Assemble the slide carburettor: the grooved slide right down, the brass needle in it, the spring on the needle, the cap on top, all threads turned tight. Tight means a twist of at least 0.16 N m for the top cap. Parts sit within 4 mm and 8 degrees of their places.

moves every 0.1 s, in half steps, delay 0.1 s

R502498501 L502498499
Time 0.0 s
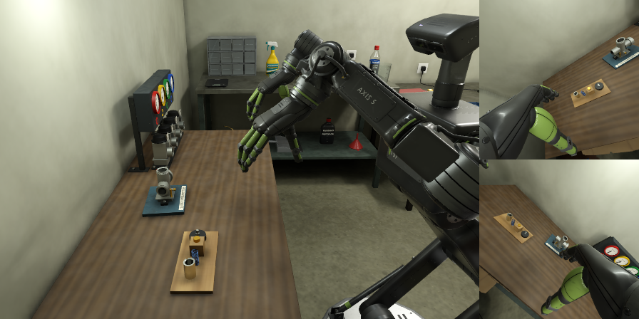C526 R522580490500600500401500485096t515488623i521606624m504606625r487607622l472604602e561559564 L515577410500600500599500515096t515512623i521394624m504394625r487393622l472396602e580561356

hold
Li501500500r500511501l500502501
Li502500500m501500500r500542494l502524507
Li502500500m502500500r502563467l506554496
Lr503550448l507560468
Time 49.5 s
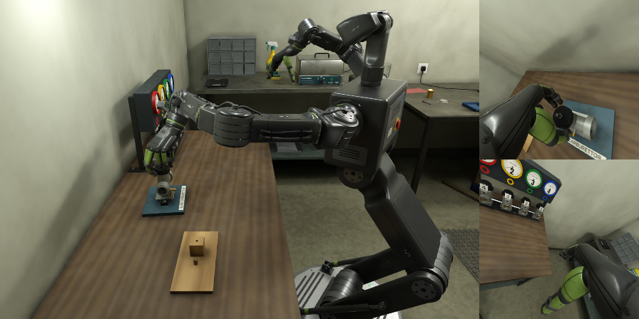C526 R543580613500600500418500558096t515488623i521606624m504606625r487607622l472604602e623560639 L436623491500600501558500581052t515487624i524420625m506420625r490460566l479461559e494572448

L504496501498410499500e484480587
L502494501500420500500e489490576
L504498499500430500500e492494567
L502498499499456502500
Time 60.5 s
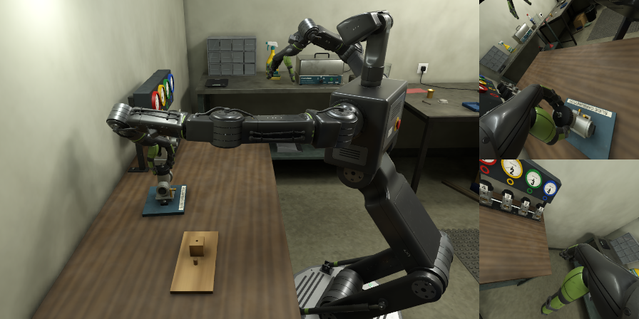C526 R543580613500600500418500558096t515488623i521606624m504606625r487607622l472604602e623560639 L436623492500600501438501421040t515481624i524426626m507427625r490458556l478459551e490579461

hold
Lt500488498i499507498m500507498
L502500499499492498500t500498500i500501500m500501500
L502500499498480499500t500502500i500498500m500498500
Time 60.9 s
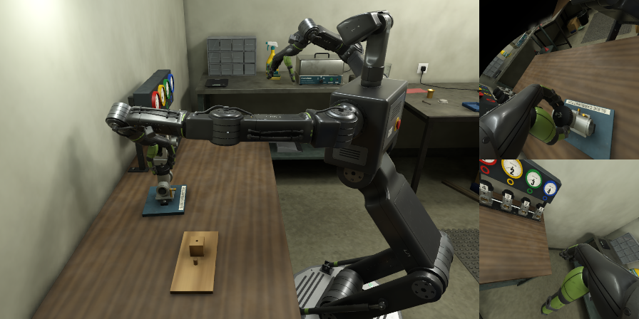C526 R543580613500600500418500558096t515488623i521606624m504606625r487607622l472604602e623559639 L436623492499600501436500424040t515481624i524426626m507426625r490458556l478459551e489579462

L502500499500466500500t500504500i500496500m500497500e514494440
L502500499500446500500t500506500i500493500m500494500r500501501l500501501
L502498499500430500500t500504500m500495500r500503503l501502503
L504498501502418501500t500501500i500498500r500501506l500501505
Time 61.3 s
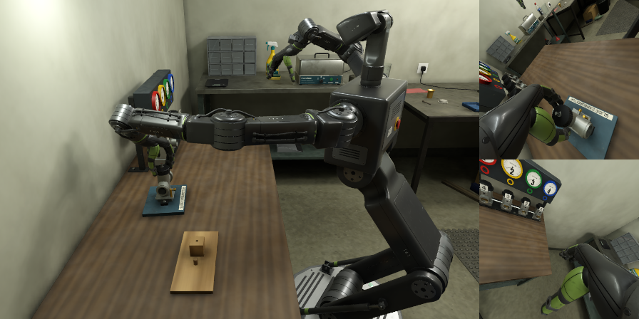C526 R543580613500600500418500558096t515488623i521606624m504606625r487607622l472604602e623559639 L436623491500600499457499410049t515486624i524422626m507422626r490458556l478459551e493578450

L504496501502410501500m499500500r500501505l500501503
L504496501502410501500l500500502e549500423
L503496503502410501500m500501500r500500502l501500502
L503496503502414501500r500500502
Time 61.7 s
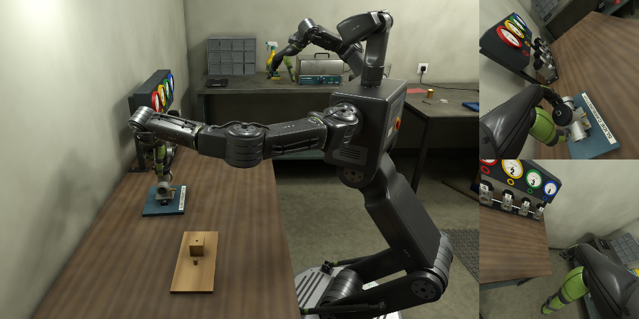C526 R543580612500600500418500558096t515488623i521606624m504606625r487607622l472604602e623559639 L436623491500600499520499402052t515487624i524419626m506419626r490460562l478461555e502579430

L504496501502416501500r500500502
L504496501500416500500r500500502l500500502
L502496501500416500500r500500502
L502496501500416500500l500500502
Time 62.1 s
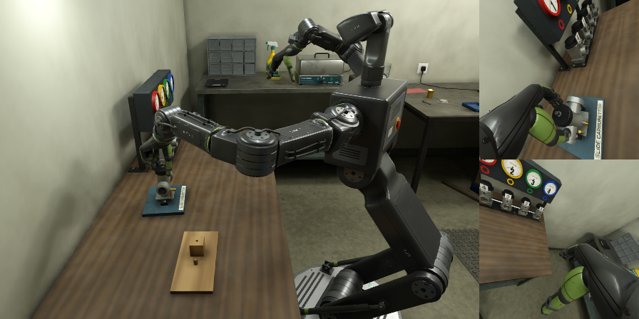C526 R543580612500600500418500558096t515488623i521606624m504606625r487607622l472604602e623559639 L436623491500600500575500434052t515487624i524419626m507420626r490460564l479461558e508580423

L502498501499412502500e486484519
L502498501499406502500
L502494501499402502500
L502496499498398499500e459468567
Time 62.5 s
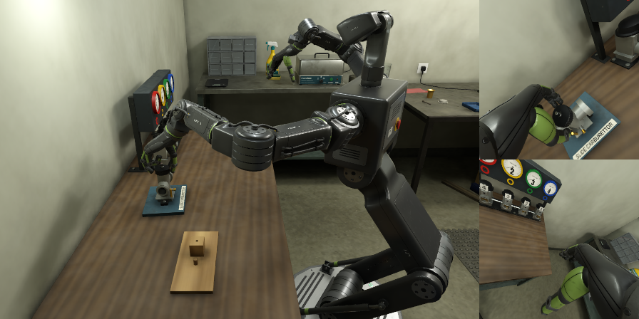C526 R543580612500600500418500558096t515488623i521606624m504606625r487607622l472604602e623560639 L436623491500600501600500495052t515487624i524419626m507420626r490460566l478461559e505577426

L502496499498394499500
L502496501498394499500
L502498501498394499500
L504498501500396500500e467490592
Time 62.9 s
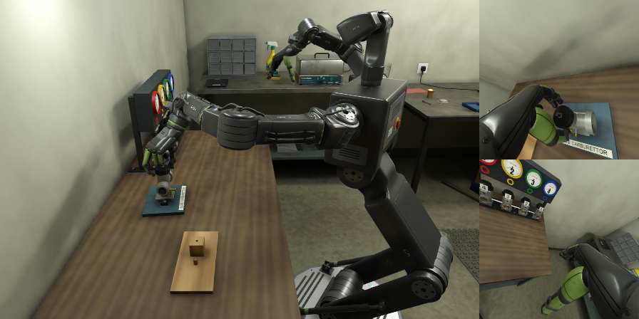C526 R543580613500600500418500558096t515488623i521606624m504606625r487607622l472604602e623559639 L436623491500600501574499567052t515487624i524419626m507420626r490460566l479461559e496572443

L504498501500398500500e476484593
L504496499498402499500e483486591
L504496499498414501500e488492580
L504496501499430502500e492496567
